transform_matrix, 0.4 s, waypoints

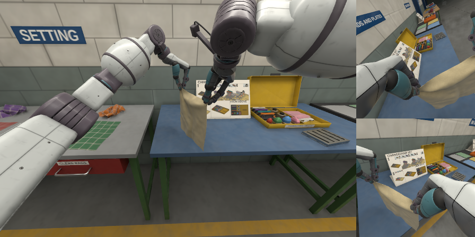R 709 -112 1144, 27 33 -91, 65 -75 -8, 0, tips 15 54 152, 29 55 152, 5 67 156. L 910 -18 1140, -4 -7 -100, -46 89 -5, 0, tips 20 -51 153, 30 -63 155, 5 -63 154. Base. Camera 257 1 1301, 88 0 -48, 0 -100 0
right matrix: 0.707 0.655 0.267 0.709 0.571 -0.751 0.331 -0.112 0.417 -0.082 -0.905 1.144; gripper: 0.000; thumb: 0.015 0.054 0.152; index: 0.029 0.055 0.152; middle: 0.005 0.067 0.156
left matrix: -0.888 -0.459 -0.041 0.910 -0.455 0.887 -0.074 -0.018 0.070 -0.048 -0.996 1.140; gripper: 0.000; thumb: 0.020 -0.051 0.153; index: 0.030 -0.063 0.155; middle: 0.005 -0.063 0.154
base: 0.000 0.000 0.000

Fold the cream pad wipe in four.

right matrix: 0.789 0.544 0.284 0.702 0.455 -0.829 0.324 -0.107 0.412 -0.126 -0.903 1.141; thumb: 0.023 0.065 0.148; index: 0.029 0.052 0.151; middle: 0.006 0.060 0.152
left matrix: -0.945 -0.327 -0.011 0.916 -0.326 0.945 -0.033 -0.050 0.022 -0.028 -0.999 1.137; thumb: 0.023 -0.065 0.149; index: 0.030 -0.052 0.151; middle: 0.006 -0.059 0.152
